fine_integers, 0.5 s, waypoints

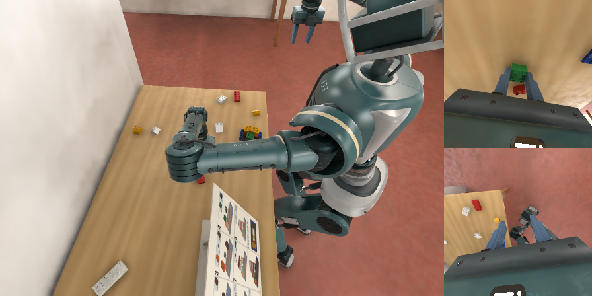R 360 -299 308, 1 0 -100, -72 -70 0, 50. L 402 282 24, -18 18 -97, -91 -40 9, 31. Base. Camera 1 650 815, 38 -48 -79, -77 -64 2
35982,-29892,30806,-28920,12249,-140,5046,40249,28158,2409,-25501,16952,3846,3093,0,0,0

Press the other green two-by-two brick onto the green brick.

35965,-29849,30780,-28919,12249,-141,5046,38679,24032,7803,-25504,16944,3829,28,2,20,-3
